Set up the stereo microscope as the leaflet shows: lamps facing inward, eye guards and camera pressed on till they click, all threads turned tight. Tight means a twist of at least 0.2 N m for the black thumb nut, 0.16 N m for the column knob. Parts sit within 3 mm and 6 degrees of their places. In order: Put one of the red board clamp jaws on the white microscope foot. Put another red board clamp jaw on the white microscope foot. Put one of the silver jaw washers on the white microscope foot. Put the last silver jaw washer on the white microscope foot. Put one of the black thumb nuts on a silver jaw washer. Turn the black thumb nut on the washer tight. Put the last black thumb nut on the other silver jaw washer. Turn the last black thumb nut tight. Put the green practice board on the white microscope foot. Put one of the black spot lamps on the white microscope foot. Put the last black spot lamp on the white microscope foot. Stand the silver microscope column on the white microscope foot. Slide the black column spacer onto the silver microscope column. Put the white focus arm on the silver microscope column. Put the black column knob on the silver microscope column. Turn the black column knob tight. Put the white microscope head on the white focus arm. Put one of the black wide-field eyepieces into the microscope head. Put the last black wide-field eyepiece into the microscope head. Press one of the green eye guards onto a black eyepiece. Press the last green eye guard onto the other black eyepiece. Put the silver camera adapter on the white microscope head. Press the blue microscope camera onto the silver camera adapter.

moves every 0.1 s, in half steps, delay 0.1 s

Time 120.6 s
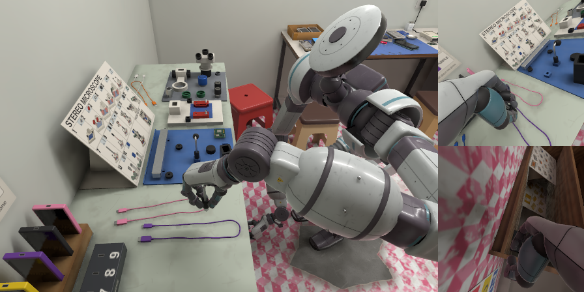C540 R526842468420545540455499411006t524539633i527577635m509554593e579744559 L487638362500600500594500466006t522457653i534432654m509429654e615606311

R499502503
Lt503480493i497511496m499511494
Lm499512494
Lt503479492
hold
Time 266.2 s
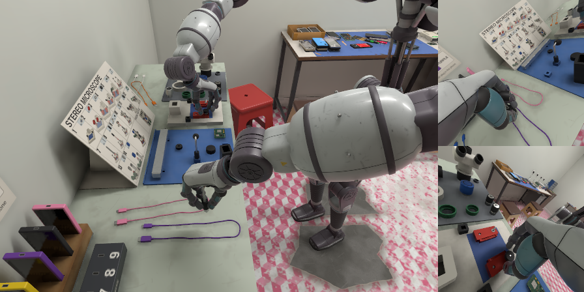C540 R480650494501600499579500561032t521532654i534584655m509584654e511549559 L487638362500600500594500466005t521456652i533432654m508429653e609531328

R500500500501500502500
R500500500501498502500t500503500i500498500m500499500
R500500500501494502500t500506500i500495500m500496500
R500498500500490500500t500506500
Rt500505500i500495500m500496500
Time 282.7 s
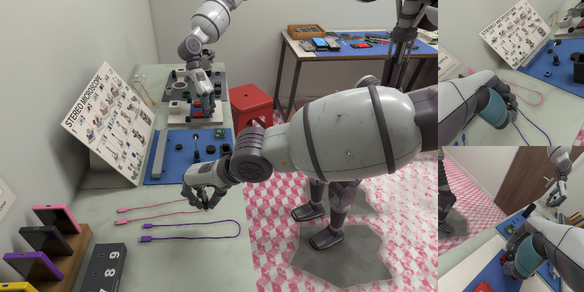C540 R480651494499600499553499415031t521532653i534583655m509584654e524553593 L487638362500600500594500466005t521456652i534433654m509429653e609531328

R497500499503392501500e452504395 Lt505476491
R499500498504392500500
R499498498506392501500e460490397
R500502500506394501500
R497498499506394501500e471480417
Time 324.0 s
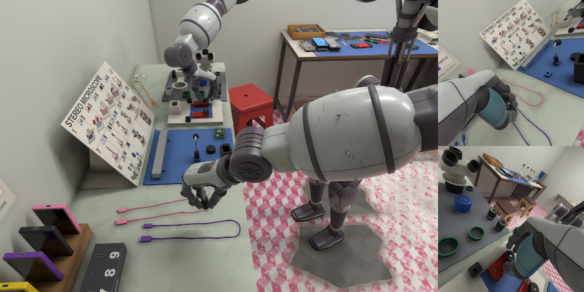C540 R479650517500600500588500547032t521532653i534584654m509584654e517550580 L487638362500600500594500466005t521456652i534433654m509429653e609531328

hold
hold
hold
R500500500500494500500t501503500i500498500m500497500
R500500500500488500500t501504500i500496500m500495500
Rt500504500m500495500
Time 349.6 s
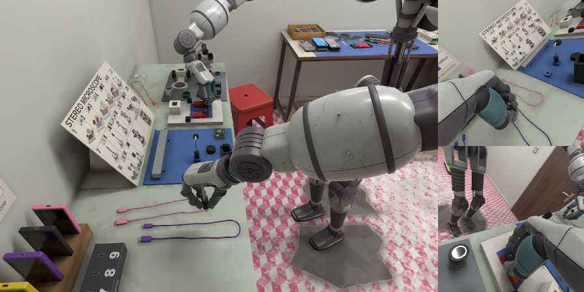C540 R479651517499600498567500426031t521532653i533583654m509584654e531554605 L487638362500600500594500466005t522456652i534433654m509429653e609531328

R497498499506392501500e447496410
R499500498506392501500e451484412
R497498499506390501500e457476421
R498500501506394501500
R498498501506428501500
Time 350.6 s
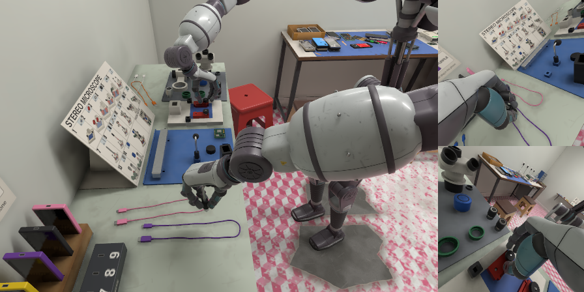C540 R479651517500600499588500547031t521532653i533583654m509584654e517551579 L487638362500600500594500466005t522456652i534433654m509429653e609531328

R499500498500494500500t500502500i500499500m500497500e495492496
R500500500500488500500t500505500i500497500m500495500
Rm500495500
Rt500504500i500497500m500495500
Rt500504500i500497500m500495500
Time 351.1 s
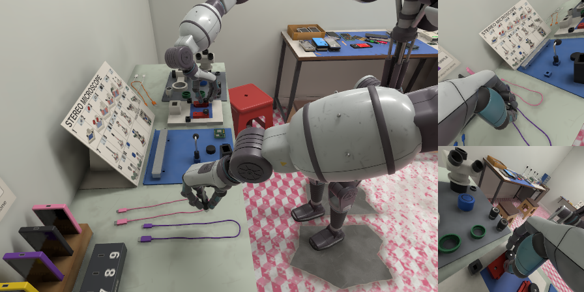C540 R479651517500600500586500551023t521537653i533581654m509579654e516550579 L487638362500600500594500466005t522456652i534433654m509429653e609531328

R500500500500502500500t500504500i500497500m500495500
R500500500500516500500t500499500i500496501m499500500
R500500500500538500500
R500502500500568500500t500503499i500501500m500497499e514510526
R500502500500594500500t501507499i500499499m500495499
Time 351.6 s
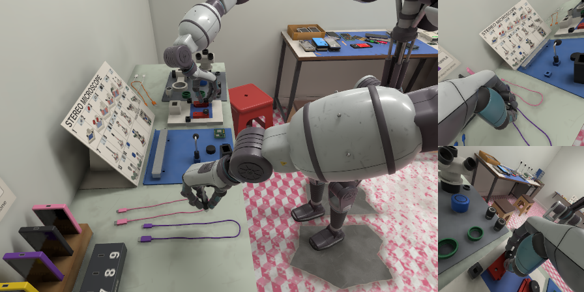C540 R479651517500600500592500539019t521537653i534577655m509577655e517551580 L487638362500600500594500466005t522456652i534433654m509429653e609531328

R498500501500606500500t501511498i499497498m500494498e531510563
R500502504497608499500t502511497i499494498m500494497
R501500502496608500500t502512497e548500586
R501500502497608502500m500495498
R502500503498608501500e559488593
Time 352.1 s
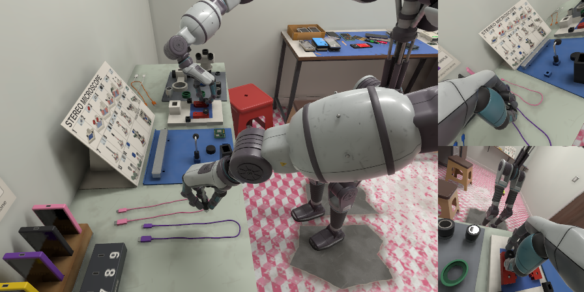C540 R479651517500600501587501450016t521539653i534577654m509574654e525553596 L487638362500600500594500466005t522456652i534433654m509429653e609531328

R504500502496606500500
R503500501496600500500e559480581
R503498501497594502500
R504500500497578502500
R503500498497560502500e527476535
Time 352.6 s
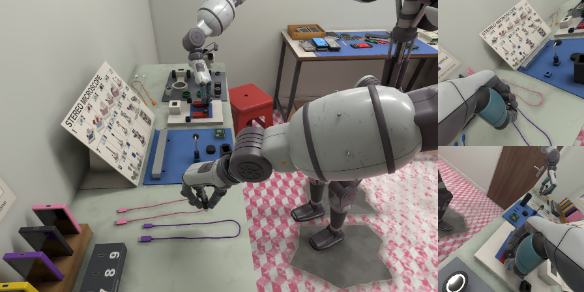C540 R478651518500600502511502401016t521539653i534577654m509574654e539548616 L487638362500600500594500466005t522456652i534433654m509429653e609531328

R503500498497548502500e514470522
R502500496498544501500
R502500496498544501500
R503500498499544503500e505478508
R502500496499542503500
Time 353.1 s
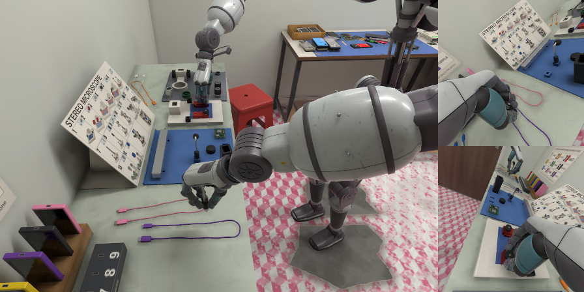C540 R478651518501600501464501407016t520539653i534577654m509574654e543542622 L487638362500600500594500466005t522456652i534433654m509429653e609531328

R502500496498540501500
R502500496498540501500
R502500496501540502500
R501500494501544502500t504513496i499497499
R501500494501554502500e507526500
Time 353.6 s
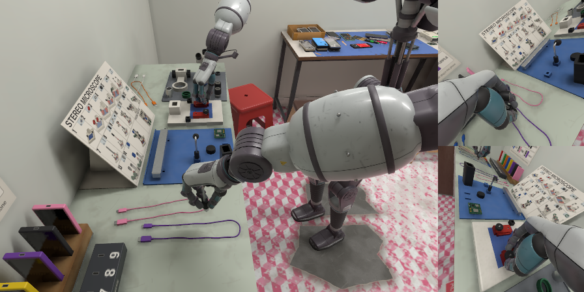C540 R479651518501600501429501429016t520539653i534576654m509574654e547544625 L487638362500600500594500466005t522456652i534433654m509429653e609531328

R501500494499560503500 Lt505475491i496513495
R500500496499566503500
R500500496501580502500e480536472
R498498494501596502500
R497500492502604503500e452550436
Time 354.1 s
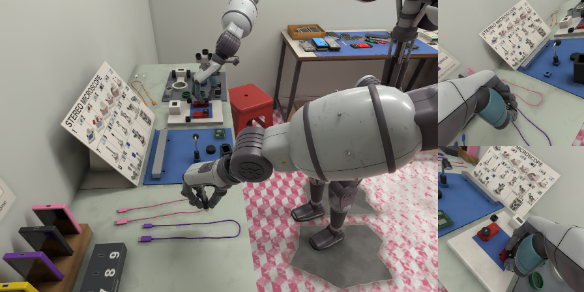C540 R479651518501600499401501485016t519539653i533577654m509574654e544553620 L487638362500600500594500466005t522456652i533432654m509429654e609531328

R497498492504608502500e445552421
R496498493503608501500t508513497e446554411
R494498494504608500500e451554408
R495500496504608500500e455556408
R498500497504602500500t509514497
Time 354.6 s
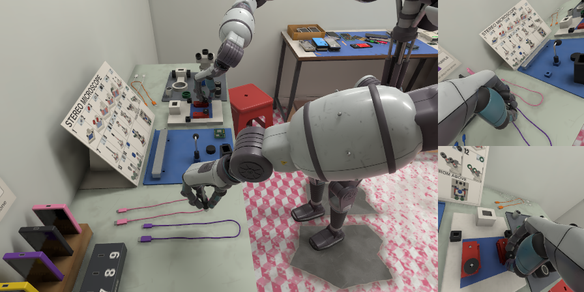C540 R479651517500600498426502567016t518539653i533576654m509574654e535564604 L487638362500600500594500466005t522456652i533432654m509429654e609531328

R498500497504564500500 Lt503476491
R495498496504524500500
Rt511512497m499493497
hold
R494500499503502501500t508509498i500498499m499495498
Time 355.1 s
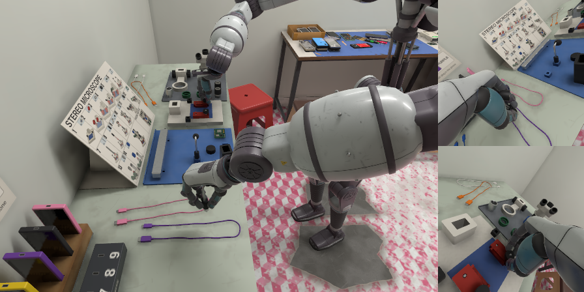C540 R480651517500600499465500594015t517540652i533577654m509575654e531571594 L487638362500600500594500466005t522456652i533432654m509429654e609531328

R494500499501506502500t503503500i500499500m500499500
R493498500500510500500t500499500i499500500m501502501
Ri500501500
R494500499500500500500t502499500m501502500
R496500498500486500500t502500500i500502500m500502500
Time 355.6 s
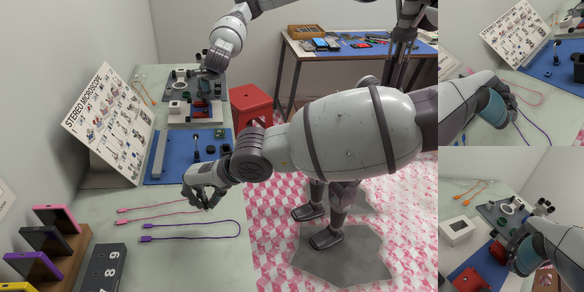C540 R479651517500600500470500595017t515538653i533577654m509575655e530572593 L487638362500600500594500466005t522456652i533432654m509429654e609531328

R496500498500466500500t502498500i500503500m500504500e503478519
R497500499501436502500t503494500i500506500m500508499
R498498501501410502500t505493500m500508499
R504502502500396500500t505496500m500504500e536448582
R502500503497394499500i500500501
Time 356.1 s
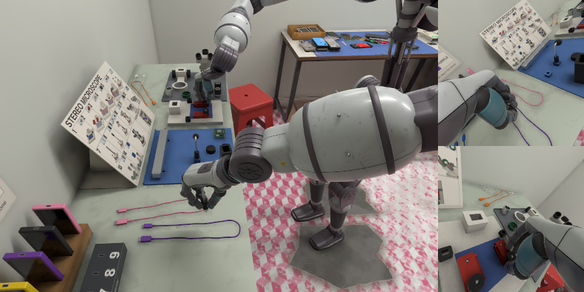C540 R478651517500600501433499574030t518533653i533583654m509584654e533566600 L487638361500600500594500466005t522456652i533432654m509429654e609531328

R501498502497394499500t501501501i500500501
R503498501497394499500m500499500e551446579
R501498502496396500500t500501500
R501498502496402500500
R501498502496416500500e525460536
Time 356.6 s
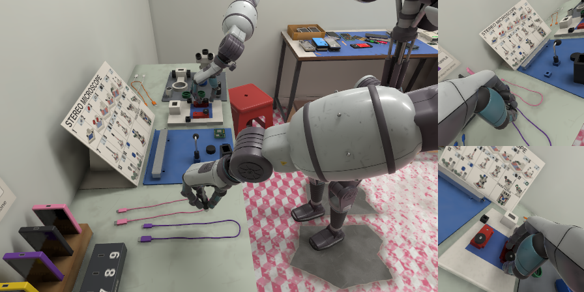C540 R479651517500600502401501487031t521532654i533584655m509584654e544553620 L487638362500600500594500466005t522456652i533432654m509429654e609531328

R500498500496430500500
R500500500496438498500
R498498501496448498500
R496498500497470499500
hold
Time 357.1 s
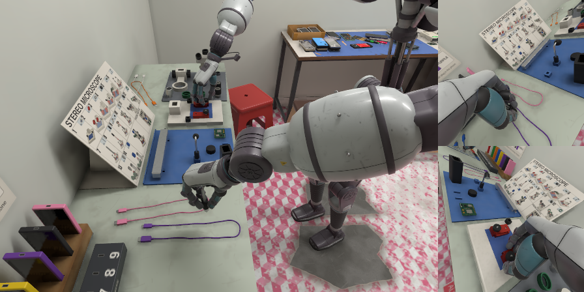C540 R479651517500600501428500430031t521532653i533584655m509584654e546544624 L487638362500600500594500466005t522456652i533432654m509429654e609531328

hold
hold
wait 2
R501500502
hold
hold
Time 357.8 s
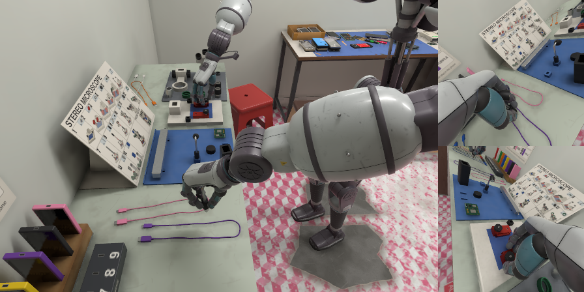C540 R479651517500600500431500427031t521532653i533584655m509584654e546543624 L487638362500600500594500466005t522456652i533432654m509429654e609531328

hold
R500500500500494500500t500502500i500496499m500498500
R500500500500490500500t500504500i500494499m500495500 Lt502476491i497513495
R500500500500492500500i500495500
Rt500504500i500496500m500495500
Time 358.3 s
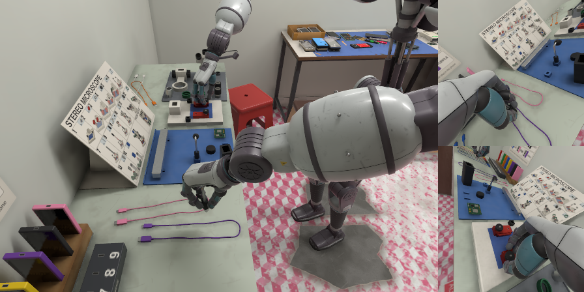C540 R479651517500600500434500425025t521535653i533579654m509581654e546543624 L487638362500600500594500466005t522456652i533432655m509429654e609531328

Rt500504500i500496500m500495500
R500500500t500499500i500495500m500495500
Ri500496500m500495500
Ri500501500m500495500
Rt500505499i500498499m500498499
Rt501515497i499493498m499495497
R501500502500506500500t501515496
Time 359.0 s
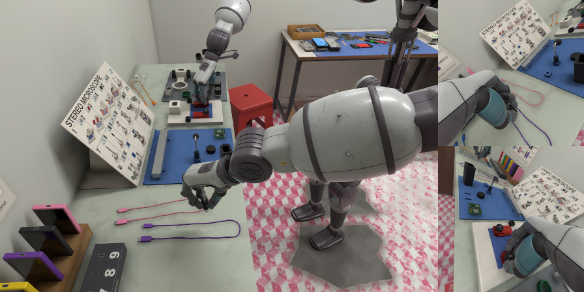C540 R479651517500600500435500424019t521535653i534575654m509573655e546543624 L487638361500600500594500466005t522456652i533432655m509429654e609531328

R501500502500512500500t501515496i499493498m499494497
R500500500500524500500t502517495i498492497m500493497
R500500500500534500500t503519494i498490496m500491496
R500500500500538500500e503514498
R500500500501538502500t505521494i498490497m499490496
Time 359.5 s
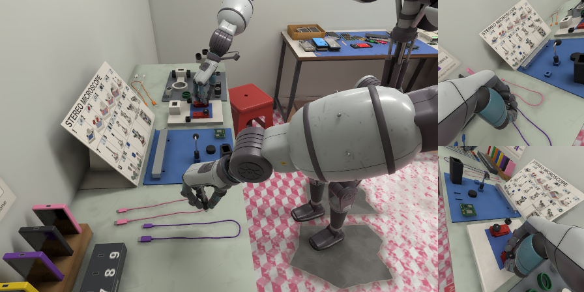C540 R479651517500600500421500438014t519539652i534573654m509574654e547546625 L487638362500600500594500466005t522456652i533432655m509429654e609531328

R498500501501538502500t507523492i498489496m499488494
R498500501500538500500t508527491i497488496m499487494
R498500501500538500500t509528490i497487495m499486493
R498498501501538502500
R498500501501538502500t510528490
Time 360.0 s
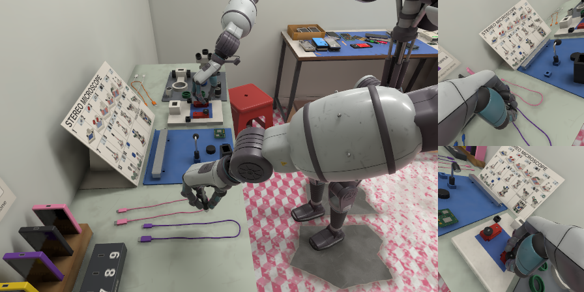C540 R479651517500600499406500465014t517539652i534573654m509574654e547550623 L487638361500600500594500466005t522456652i533432655m509429654e609531328

R498500501503540501500e483514480
R498498501502540499500
R498500501502540499500t512528490
R500500500500538500500
R501500502501536502500
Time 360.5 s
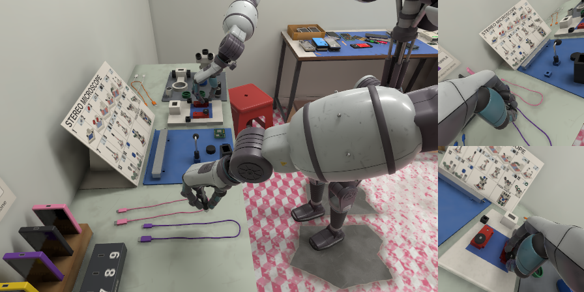C540 R479651517500600500400500499014t515539652i534572654m509574654e543554619 L487638361500600500594500466005t522456652i533432655m509429654e609531328

R500500500503524501500t515529490
R501498497502510499500
hold
Rt515528490i497486495m499490496
R498500497500502500500
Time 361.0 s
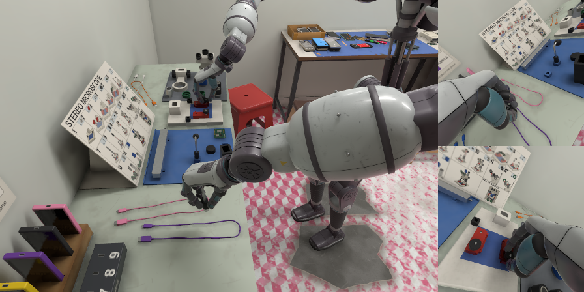C540 R479651518500600500401500516012t516539652i534573654m509571653e542557616 L487638362500600500594500466005t522456652i533432655m509429654e609531328

R498500497500514500500
R500500496500526500500t516529490i496485495e482508479
R500500496502530499500
R498500497502532499500t517529490i496485494
R498500497500532500500
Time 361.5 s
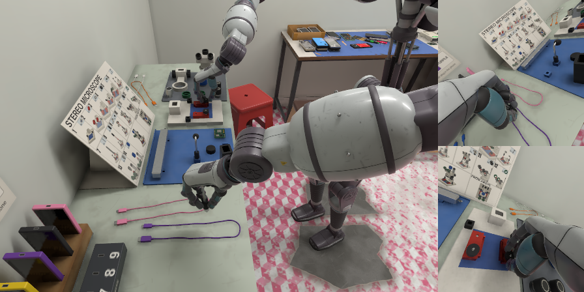C540 R479651518499600500406499533012t516539652i534573654m508571653e539558613 L487638362500600500594500466005t522456652i533432655m509429654e609531328

R498500497500532500500t519530489
R499502498502520499500
R500502500502508499500t511529489
hold
hold
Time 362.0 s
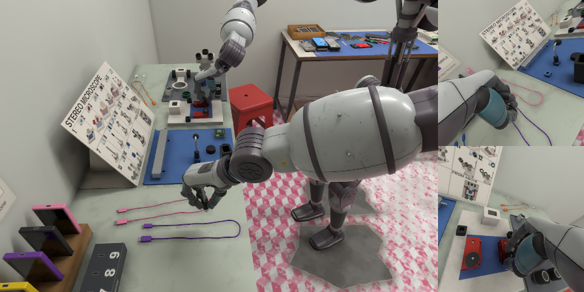C540 R479651517499600500413499549013t523539653i534572654m508572654e537561608 L487638361500600500594500466005t522456652i533432655m509429654e609531328

R500502500499514498500
R500502500499526498500
R500500500500532500500t509529489e484510472
R500500500502532499500
R498502501502534499500
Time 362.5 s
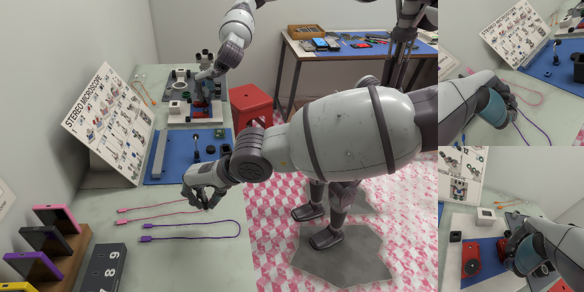C540 R479651517500600500424500565013t522539653i534571654m508573654e534563604 L487638361500600500594500466005t522456652i533432655m509429654e609531328

R500502500500532500500
R501500502500520500500
hold
R499502503502504499500
hold
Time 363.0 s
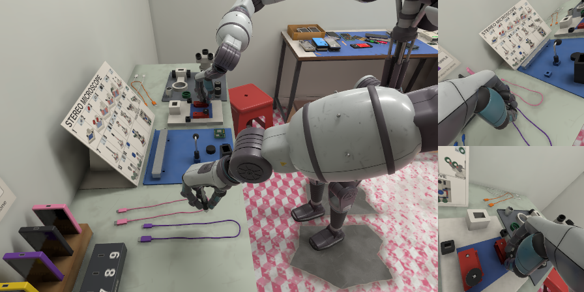C540 R479651517500600500433500574013t520539653i534571654m508574654e533566601 L487638361500600500594500466005t522456652i533432655m509429654e609531328

hold
R499500503t509522493i497490496m500489495
R499498503t503508498i499497499m500496499
Rt500499500i500501500m499500500 Lt501477491i497513494
Rm500501500
Rt501500500i500501500
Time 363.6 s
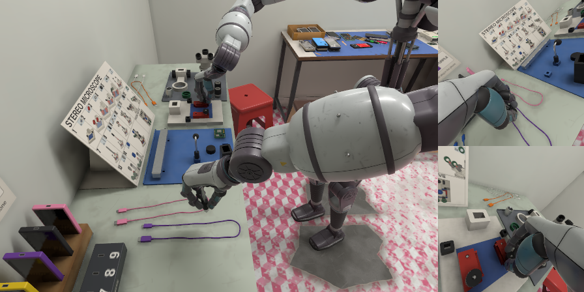C540 R479651517500600501434500575016t519537653i534572654m508574654e533566600 L487638362500600500594500466005t521456652i533432654m509429654e609531328

Ri500501500m500501500
Rt502499500i500503500m500503500
Rt502495500i500509500m500507500
Rt503493500i500512500m501508500
Rt502495500i499509500m501506500
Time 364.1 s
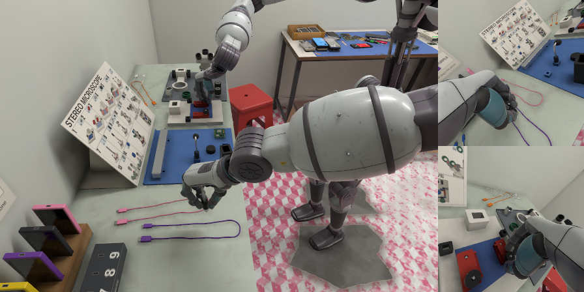C540 R479651518500600501434500575027t520533653i534579654m508580654e533566601 L487638362500600500594500466005t521456652i533432654m509429654e609531328

Rt501499500i499503500
R502498499t500502500
R502486499m500501500
R500472500
R499462498500498500500
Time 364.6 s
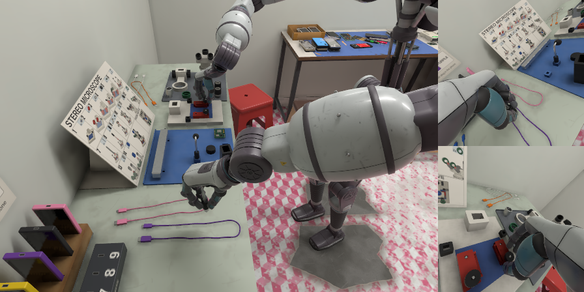C540 R479649517500600501434500575033t522531653i533585654m509585654e533566601 L487638362500600500594500466005t521456652i533432654m509429654e609531328

R499464498
R499478498e495486503
R500494500
hold
hold
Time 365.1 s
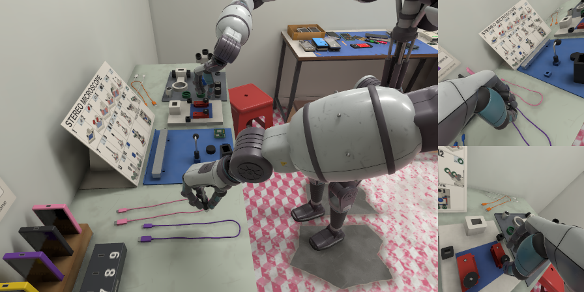C540 R479644517500600501434500575033t522531653i533585654m509585654e532563602 L487638362500600500594500466005t521456652i533432654m509429654e609531328

hold
hold
Rt499499500i500502501m500499500
Rt499489502i498513503m499491495
Rt499474502i496525503m498474473
Rt500464500i490537498m499472454
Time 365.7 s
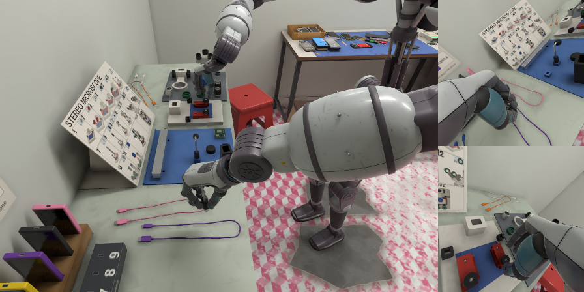C540 R479643517500600501434500575040t521525654i532593657m508578651e532563602 L487638362500600500594500466005t521456652i533432654m509429654e609531328

Rt501467497m501485453
Rt501479496i493518495m501495468
Ri497507498m501499486
Rm501499494
hold
